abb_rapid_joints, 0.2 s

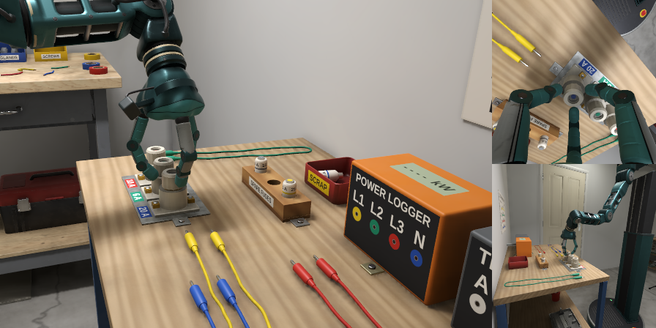R joints -24 27 66 -40 -93 -91, 515 117 66, 0 0 -100, -39 92 0, 43, tips 0 -30 152, 25 15 152, -26 15 153. Torso joints 825. Base. Camera 502 -589 347, 17 92 -36, 98 -17 3
MoveAbsJ [-24.0,26.5,66.1,-39.9,-92.6,-90.9], vmax, fine, tool0;
g_MoveTo 42.9;
Set_thumb [0.0,-30.0,152.4];
Set_index [25.3,14.6,152.3];
Set_middle [-25.9,15.0,152.7];
Set_torso [825.3];
Set_base [0.0,0.0,0.0];

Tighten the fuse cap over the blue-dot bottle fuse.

MoveAbsJ [-23.8,24.8,67.9,-39.7,-88.1,-96.5], vmax, fine, tool0;
Set_thumb [0.0,-30.6,152.2];
Set_index [25.7,14.7,152.2];
Set_middle [-26.0,15.1,152.7];
